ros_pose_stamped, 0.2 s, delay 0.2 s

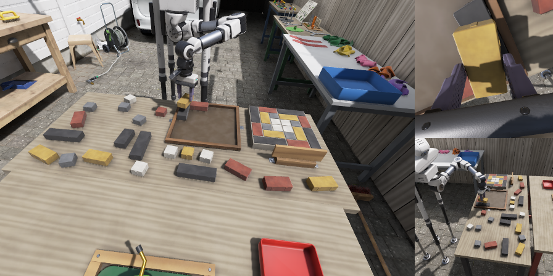R 643 114 901, 0 -1 -100, -26 -97 1, 49. Base. Camera 1476 270 1405, -74 -3 -68, -9 99 6
pose: {position: {x: 0.6430, y: 0.1136, z: 0.9015}, orientation: {x: 0.991, y: -0.131, z: 0.001, w: 0.003}}
gripper: {position: 0.0488}
base: {forward: 0.0000, left: 0.0000, turn_left: 0.000}

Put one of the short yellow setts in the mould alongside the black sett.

pose: {position: {x: 0.6655, y: 0.1547, z: 0.8877}, orientation: {x: 1.000, y: -0.011, z: 0.000, w: 0.005}}
gripper: {position: 0.0388}
